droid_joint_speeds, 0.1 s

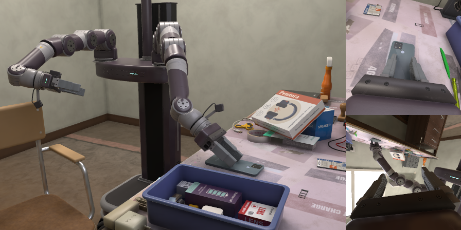R joints -11 88 -6 34 -114 -103 37, 511 101 180, -53 80 -26, -73 -59 -35, 94. L joints 38 76 22 37 93 -39 121, 478 700 27, 2 83 -56, 100 -2 1, 37. Torso joints 669. Camera 1339 1031 423, -81 -51 -28, -53 85 -1

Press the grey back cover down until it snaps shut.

[0.00, -0.01, 0.01, 0.01, 0.00, 0.00, -0.01, 0.00, 0.00, -0.03, 0.02, 0.02, -0.01, 0.00, 0.02, 0.60, 0.001]
